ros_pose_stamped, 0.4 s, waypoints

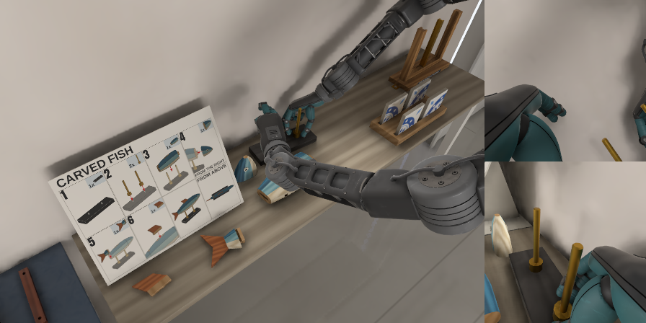R 540 -191 843, 7 41 -91, 99 -14 1, 31, tips 15 24 124, 24 70 126, 7 70 125, -10 40 66. L 628 -49 977, 25 -67 -70, -24 66 -71, 96, tips 15 12 123, 24 -106 124, 6 -106 125, -10 -40 66. Base. Camera 588 732 1716, 9 -66 -75, -99 -14 0
right_pose: {position: {x: 0.5395, y: -0.1913, z: 0.8429}, orientation: {x: -0.736, y: -0.642, z: -0.165, w: 0.136}}
right_gripper: {position: 0.0311}
right_thumb: {thumb_x: 0.0151, thumb_y: 0.0236, thumb_z: 0.1243}
right_index: {index_x: 0.0241, index_y: 0.0695, index_z: 0.1257}
right_middle: {middle_x: 0.0067, middle_y: 0.0699, middle_z: 0.1254}
right_ring: {ring_x: -0.0099, ring_y: 0.0401, ring_z: 0.0656}
left_pose: {position: {x: 0.6280, y: -0.0490, z: 0.9765}, orientation: {x: -0.163, y: 0.908, z: -0.378, w: 0.069}}
left_gripper: {position: 0.0960}
left_thumb: {thumb_x: 0.0154, thumb_y: 0.0123, thumb_z: 0.1229}
left_index: {index_x: 0.0238, index_y: -0.1057, index_z: 0.1243}
left_middle: {middle_x: 0.0062, middle_y: -0.1064, middle_z: 0.1250}
left_ring: {ring_x: -0.0101, ring_y: -0.0400, ring_z: 0.0658}
base: {forward: 0.0000, left: 0.0000, turn_left: 0.000}

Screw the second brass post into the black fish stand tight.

right_pose: {position: {x: 0.5418, y: -0.1930, z: 0.8419}, orientation: {x: -0.739, y: -0.638, z: -0.167, w: 0.136}}
right_gripper: {position: 0.0216}
right_thumb: {thumb_x: 0.0151, thumb_y: 0.0286, thumb_z: 0.1243}
right_index: {index_x: 0.0241, index_y: 0.0635, index_z: 0.1257}
right_middle: {middle_x: 0.0067, middle_y: 0.0639, middle_z: 0.1246}
right_ring: {ring_x: -0.0099, ring_y: 0.0400, ring_z: 0.0658}
left_pose: {position: {x: 0.6280, y: -0.0489, z: 0.9763}, orientation: {x: -0.165, y: 0.908, z: -0.379, w: 0.065}}
left_thumb: {thumb_x: 0.0153, thumb_y: 0.0124, thumb_z: 0.1229}
left_index: {index_x: 0.0238, index_y: -0.1058, index_z: 0.1245}
left_middle: {middle_x: 0.0062, middle_y: -0.1066, middle_z: 0.1250}
left_ring: {ring_x: -0.0100, ring_y: -0.0400, ring_z: 0.0659}
